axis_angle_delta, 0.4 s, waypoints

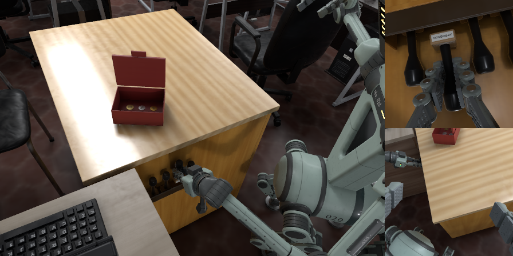R 375 -210 1030, 64 46 -61, 37 -89 -28, 116. L 648 213 606, 56 -55 -63, 70 72 -1, 13. Camera 539 719 1378, 11 -67 -73, -96 -26 9

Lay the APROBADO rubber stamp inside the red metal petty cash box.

right position: 0.0 0.0 0.0
left position: -4.1 3.0 4.5; rotation: 0.73 0.05 -0.68 23.6; gripper: 0.0
